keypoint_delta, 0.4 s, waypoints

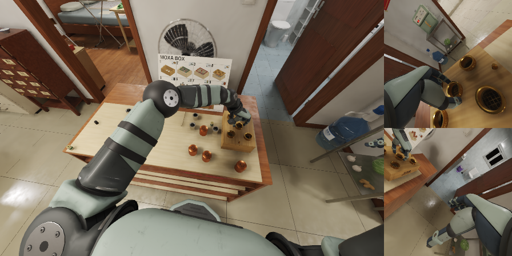R 505 328 127, 0 100 1, 23 -1 97, 81, tips 13 -10 103, 18 89 104, 3 90 105, -11 90 102. L 240 520 391, 0 100 0, -100 0 -10, 25, tips 12 -14 104, 12 -64 105, 6 -38 53, -9 -36 48. Base. Head 11 54. Camera 615, 0 81 58, 100 0 0

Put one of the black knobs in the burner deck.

R500500500 L435479506494501494505501509t500505500i500495500m500501508r500502507 B500500500
